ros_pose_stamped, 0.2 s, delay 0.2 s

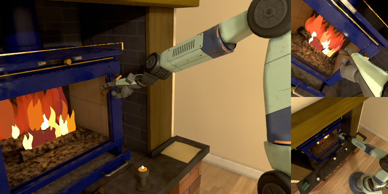R 385 -504 1031, 22 -22 -95, 67 -67 32, 0, tips 26 84 87, 28 145 94, 5 40 64, -9 37 58, -21 37 55. Camera 381 382 1332, -10 -95 -30, -99 11 -1
pose: {position: {x: 0.3847, y: -0.5044, z: 1.0314}, orientation: {x: 0.912, y: 0.377, z: 0.061, w: 0.148}}
gripper: {position: 0.0000}
thumb: {thumb_x: 0.0264, thumb_y: 0.0839, thumb_z: 0.0874}
index: {index_x: 0.0280, index_y: 0.1451, index_z: 0.0943}
middle: {middle_x: 0.0050, middle_y: 0.0398, middle_z: 0.0640}
ring: {ring_x: -0.0094, ring_y: 0.0374, ring_z: 0.0583}
little: {little_x: -0.0211, little_y: 0.0373, little_z: 0.0549}

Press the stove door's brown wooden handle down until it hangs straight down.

pose: {position: {x: 0.3496, y: -0.5428, z: 0.9830}, orientation: {x: 0.913, y: 0.377, z: 0.060, w: 0.143}}
thumb: {thumb_x: 0.0272, thumb_y: 0.0842, thumb_z: 0.0872}
index: {index_x: 0.0231, index_y: 0.1359, index_z: 0.1047}
middle: {middle_x: 0.0050, middle_y: 0.0399, middle_z: 0.0640}
ring: {ring_x: -0.0095, ring_y: 0.0373, ring_z: 0.0583}
little: {little_x: -0.0207, little_y: 0.0376, little_z: 0.0546}
